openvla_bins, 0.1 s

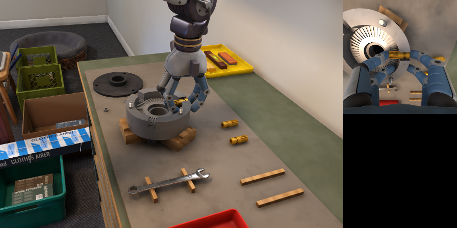R 28 -24 740, -5 82 56, 93 -16 32, 41, tips 18 -29 147, 18 28 147, -18 22 146, -18 -20 146. Base. Camera 483, 4 -83 -56

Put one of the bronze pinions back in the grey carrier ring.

128 128 128 128 128 128 85 128 128 128 128 128 128 128 128 128 128 127 128 128 128 128
